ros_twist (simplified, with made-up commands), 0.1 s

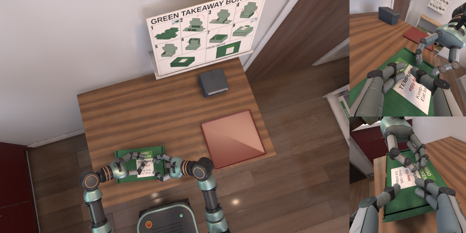R 511 -80 95, 23 78 -58, 95 -31 -4, 30, tips 0 -24 145, 12 23 146, -12 23 146. L 553 -27 98, 12 -87 -47, -90 -30 31, 10, tips 0 14 146, 12 -13 147, -12 -13 147. Base. Camera 494 -162 1147, 20 -5 -98, -25 -97 0

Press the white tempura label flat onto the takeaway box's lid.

right_twist: {linear: {x: 0.000, y: 0.000, z: 0.000}, angular: {x: 0.00, y: 0.00, z: 0.00}}
right_gripper: {position: 0.030}
right_thumb: {thumb_x: 0.000, thumb_y: 0.000, thumb_z: 0.000}
right_index: {index_x: 0.000, index_y: 0.000, index_z: 0.000}
right_middle: {middle_x: 0.000, middle_y: 0.000, middle_z: 0.000}
left_twist: {linear: {x: 0.000, y: 0.000, z: 0.000}, angular: {x: 0.00, y: 0.00, z: 0.00}}
left_gripper: {position: 0.014}
left_thumb: {thumb_x: 0.000, thumb_y: 0.000, thumb_z: 0.000}
left_index: {index_x: 0.000, index_y: 0.000, index_z: 0.000}
left_middle: {middle_x: 0.000, middle_y: 0.000, middle_z: 0.000}
cmd_vel: {linear: {x: 0.000, y: 0.000}, angular: {z: 0.00}}
